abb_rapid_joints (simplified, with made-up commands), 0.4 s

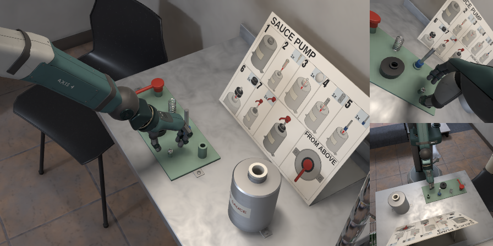R joints -1 27 112 4 0, 617 28 59, 0 0 -100, 100 3 0, 42, tips 15 18 124, 24 75 125, 7 75 126. Torso joints 581. Camera 353 -771 1075, 24 62 -74, 94 -35 0
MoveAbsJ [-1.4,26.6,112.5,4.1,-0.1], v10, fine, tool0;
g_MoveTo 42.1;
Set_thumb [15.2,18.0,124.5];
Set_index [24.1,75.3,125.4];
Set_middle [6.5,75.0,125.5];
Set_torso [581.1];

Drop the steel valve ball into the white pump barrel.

MoveAbsJ [-1.4,29.5,112.9,0.8,-0.1], v80, fine, tool0;
g_MoveTo 28.3;
Set_thumb [15.3,24.8,124.5];
Set_index [24.1,67.3,125.4];
Set_middle [6.5,67.0,125.5];
